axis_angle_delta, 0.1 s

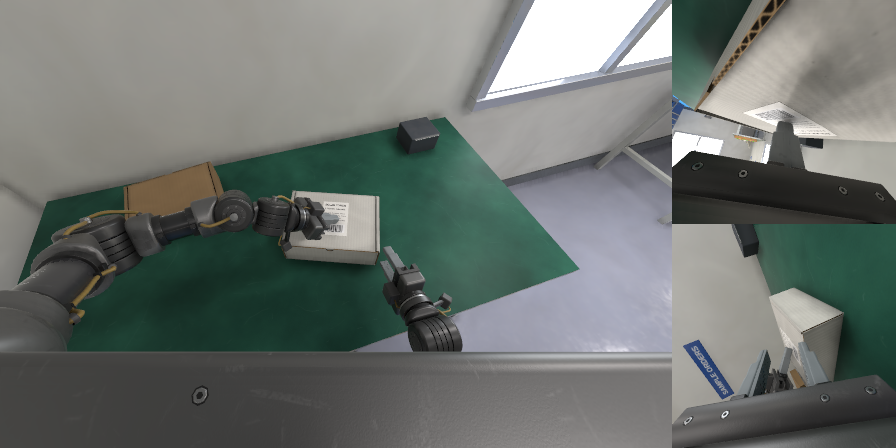R 389 -124 133, 92 27 -29, -31 3 -95, 40. L 527 7 99, 39 -67 -63, 86 51 0, 0. Base. Head 0 57. Camera 119 1 710, 54 0 -84, 0 -100 0

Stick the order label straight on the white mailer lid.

right position: -0.5 -3.2 0.5; rotation: 0.00 1.00 0.00 1.5
left position: -1.9 0.2 -0.3; rotation: 0.76 0.65 0.00 0.6
base: 0.0 0.0 0.0
head: 0.1 0.0
